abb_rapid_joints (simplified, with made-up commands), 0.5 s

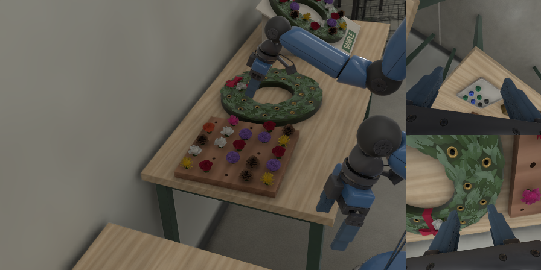R joints 36 16 97 3 -92 -8, 508 -510 838, 31 -16 -94, 46 89 0, 46. L joints -14 1 127 -5 -110 12, 454 137 887, 30 0 -95, 0 100 0, 94. Torso joints 636. Base. Camera 716 799 1618, -2 -81 -58, -99 8 -7
T_ROB_R: MoveAbsJ [35.7,15.9,96.6,2.7,-92.2,-8.0], v10, fine, tool0;
T_ROB_R: g_MoveTo 46.0;
T_ROB_L: MoveAbsJ [-14.4,0.8,126.5,-4.5,-110.4,12.3], v10, fine, tool0;
T_ROB_L: g_MoveTo 94.0;
Set_torso [635.7];
Set_base [0.0,0.0,0.0];

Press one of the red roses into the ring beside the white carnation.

T_ROB_R: MoveAbsJ [23.8,3.8,111.6,0.7,-95.0,-1.8], v300, fine, tool0;
Set_base [0.1,-0.2,0.0];
